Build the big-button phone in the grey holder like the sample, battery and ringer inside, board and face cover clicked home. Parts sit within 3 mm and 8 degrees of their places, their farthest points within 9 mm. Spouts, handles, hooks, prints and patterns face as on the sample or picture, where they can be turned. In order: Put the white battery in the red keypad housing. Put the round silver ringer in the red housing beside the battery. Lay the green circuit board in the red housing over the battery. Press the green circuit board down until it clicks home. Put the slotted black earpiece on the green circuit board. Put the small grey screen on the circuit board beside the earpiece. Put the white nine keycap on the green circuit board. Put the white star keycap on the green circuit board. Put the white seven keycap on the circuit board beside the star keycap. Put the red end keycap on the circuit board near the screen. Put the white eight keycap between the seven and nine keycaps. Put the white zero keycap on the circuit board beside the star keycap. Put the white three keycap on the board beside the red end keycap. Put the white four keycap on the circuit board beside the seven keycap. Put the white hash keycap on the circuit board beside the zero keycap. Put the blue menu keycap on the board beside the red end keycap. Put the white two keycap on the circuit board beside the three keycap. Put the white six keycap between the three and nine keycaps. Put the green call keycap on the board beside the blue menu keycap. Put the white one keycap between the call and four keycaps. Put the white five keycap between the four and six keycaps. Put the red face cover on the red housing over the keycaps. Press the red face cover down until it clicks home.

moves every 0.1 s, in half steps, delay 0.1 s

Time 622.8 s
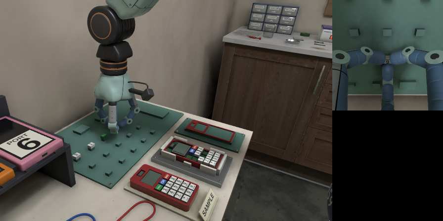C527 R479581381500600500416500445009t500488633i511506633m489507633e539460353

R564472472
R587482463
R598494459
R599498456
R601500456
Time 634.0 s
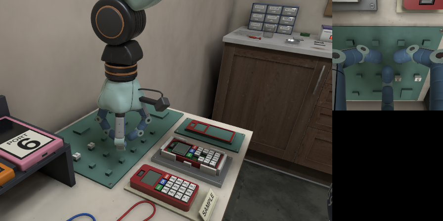C527 R484577360500600500416500445020t500483633i516509633m485509633e543450342

R421508511
R447514507
R474516504
R490510502
hold
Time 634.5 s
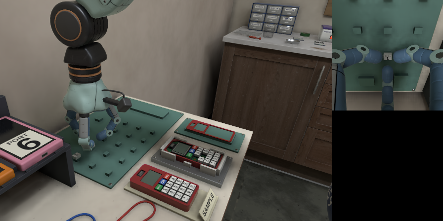C527 R469580362500600500416500445020t500483633i516509633m485509633e534462343

R500500500
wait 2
R500506500
R500512500
R500512500
R500510500
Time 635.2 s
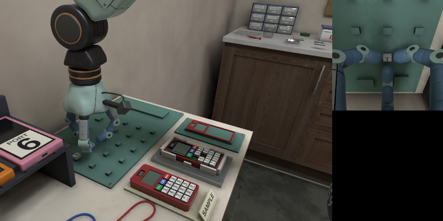C527 R469581362499600500416500445020t500483633i516509633m485509633e534464344

hold
hold
Rt500505500i495497500m505497500
hold
Rt500505500
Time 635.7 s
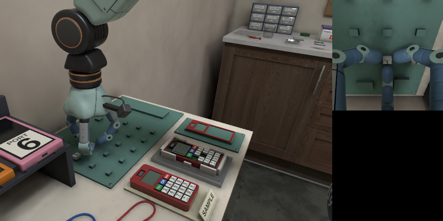C527 R469582362499600500416499445018t500483633i515509633m485508633e533464344

Rt500504500i495497500m505497500
Rt500499500i499499499m501499499
Rt500501498i496498497m504498497
Rt500503497i495498496m505497496
hold
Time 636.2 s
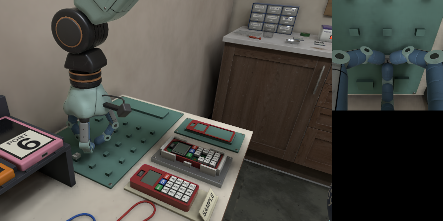C527 R469582362499600500416499445009t500487633i511506633m489506633e533464344

Rm505497496
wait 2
R503490501i495497496
R512478498
R538468494
R569470489
R591480485
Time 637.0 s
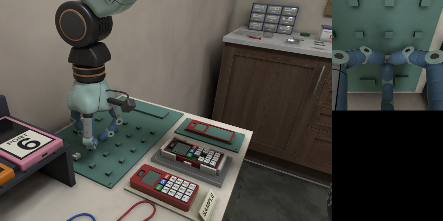C527 R473578361499600500416499445009t500487633i511506633m489506633e536459343

R602492483
R606498481
R609500482
R609500482
R607502483
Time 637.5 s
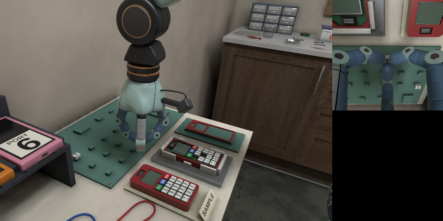C527 R503576356499600500416499445009t500487633i511506633m489506633e552441341

R601502483
R586502485
R560506490
R537508495
R516506496
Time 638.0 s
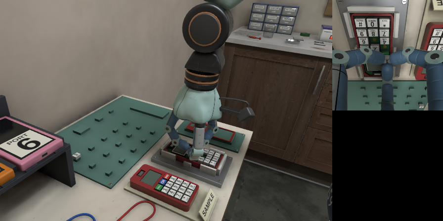C527 R524577353499600500416499445009t500487633i511506633m489506632e559435340

hold
R500500500
Rt500505497i496496497m504497497
hold
R500504500
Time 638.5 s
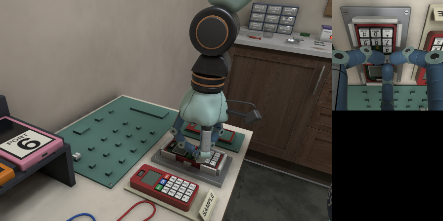C527 R526577352499600500416499445009t500487633i511506633m489506633e559435340

R500510500
R498510501
R498508501
R500506500
hold
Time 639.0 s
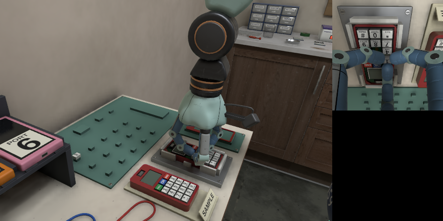C527 R526580352499600500416499445009t500487633i511506633m489506633e557437341

hold
hold
R500494500
R500490500
R502492499
hold
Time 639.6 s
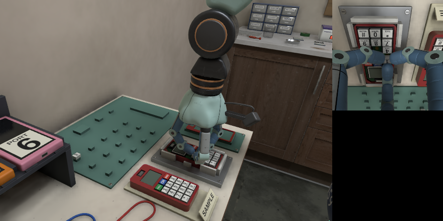C527 R526578352499600500416499445009t500487633i511506633m489506633e558436341

hold
hold
R498504501497500499500
R498506501497502497500
R500508500
R500506500499502498500
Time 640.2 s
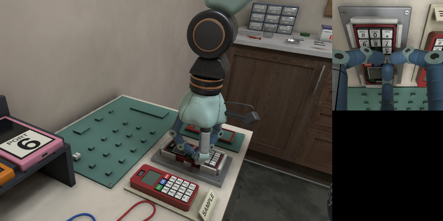C527 R526579352500600499416500445009t500487633i511506633m489506633e558436341

hold
hold
R500500500t500504497i497497498m503497498
Rt500501499i499499499m501499499
Rt500499500i501501500m499501500
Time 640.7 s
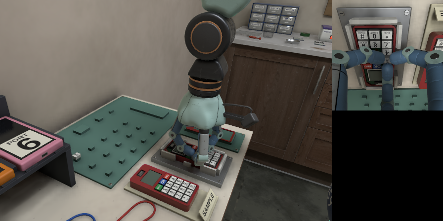C527 R526580352501600498416500446009t500487633i511506633m489506633e557437341

Rt500497500i503501500m497502500
hold
Ri502501500
Rt500498500i503502500m497502500
R494494500t500498500
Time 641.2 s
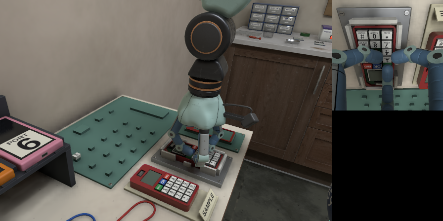C527 R526580352501600498416500446015t500484633i513507633m487508633e557437341

R481488501500498500500
R457488499500490500500
R435492499500484500500
R416496499501480502500
R406498499501478502500
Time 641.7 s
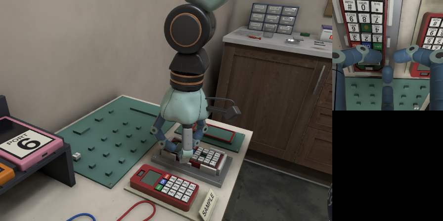C527 R515577352501600499420500439020t500482633i515509633m484509633e555438340

R401500499501478502500
R401500499501476502500
R402500501501476502500
R402500501501478502500
R403502498501478502500
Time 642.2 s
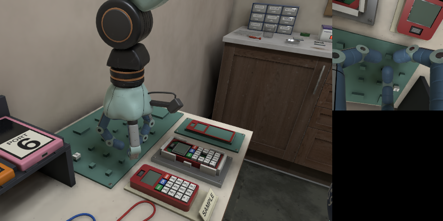C527 R488577352501600500436500424020t500482633i515509633m484509633e544448339

R406502499501476502500
R412504499501478502500
R425508500499482503500
R449514500500488504500
R475516501501494504500
